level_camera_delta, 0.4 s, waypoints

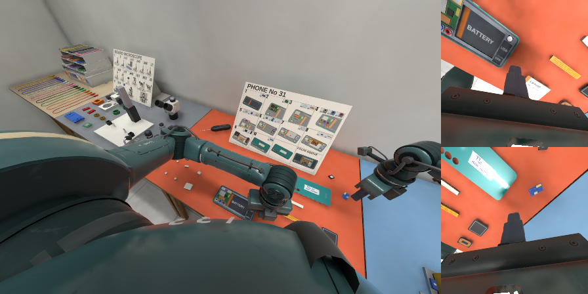R 446 465 213, 0 100 1, 91 -1 42, 0. L 135 505 172, 1 100 1, 99 0 -14, 0. Base. Head 28 47. Camera 559, 0 73 68, 100 0 0

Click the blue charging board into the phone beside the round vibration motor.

R499500500500500502500 L500500500 B494456561
